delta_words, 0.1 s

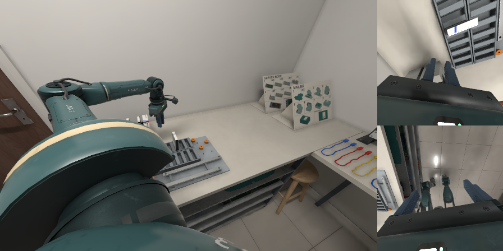R 370 226 29, 0 100 0, 59 0 -81, 110. L -149 388 554, 0 100 0, -23 0 -97, 23. Base. Head 54 36. Camera 539, 0 59 81, 100 0 0

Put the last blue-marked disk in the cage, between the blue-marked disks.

L right 29 down 6 near 19 tipnear 1 cw 22 B500500500 E499500
